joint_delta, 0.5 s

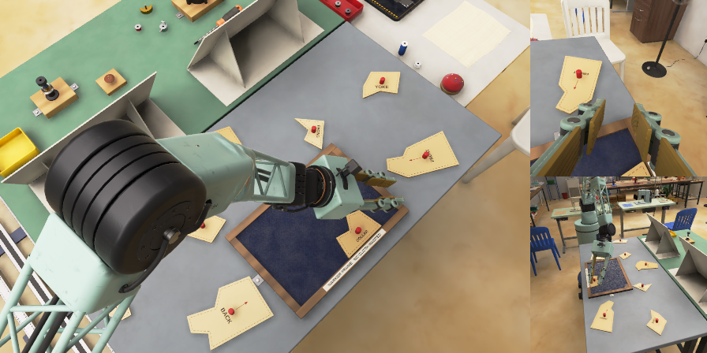R joints 46 49 105 55 -34 -28, 605 -817 101, 13 -79 -60, -98 -17 2, 42. Torso joints 143. Base. Camera 208 -509 1121, 42 -1 -91, -8 -100 -3

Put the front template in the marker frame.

R569508484067566717500 B500500500
